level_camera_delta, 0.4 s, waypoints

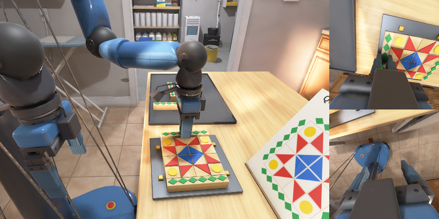R -182 298 271, 10 99 0, 2 0 -100, 94. L 65 362 471, 0 100 0, 9 0 -100, 19. Base. Camera 406, 1 52 85, 100 -1 0

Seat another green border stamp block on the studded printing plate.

R500500500 L500500500500500500515 B500500500
